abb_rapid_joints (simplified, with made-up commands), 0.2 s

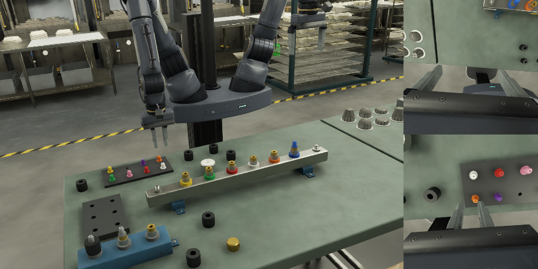R joints 12 24 -18 128 -29 22 -2, 314 -339 904, 0 0 -100, 0 -100 0, 27. L joints -12 7 4 97 -20 82 19, 395 207 1185, 0 0 -100, 0 -100 0, 110. Torso joints 585. Base. Camera 1429 -552 1437, -86 29 -41, 34 94 -7
T_ROB_R: MoveAbsJ [11.9,24.0,-18.0,127.6,-28.6,22.3,-1.8], v10, fine, tool0;
T_ROB_R: g_MoveTo 26.8;
T_ROB_L: MoveAbsJ [-11.5,7.2,3.6,97.1,-20.0,81.8,19.1], v10, fine, tool0;
T_ROB_L: g_MoveTo 110.0;
Set_torso [585.2];
Set_base [0.0,0.0,0.0];

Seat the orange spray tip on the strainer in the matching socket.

T_ROB_R: MoveAbsJ [14.7,25.9,-18.6,127.8,-29.3,19.3,-3.6], v100, fine, tool0;
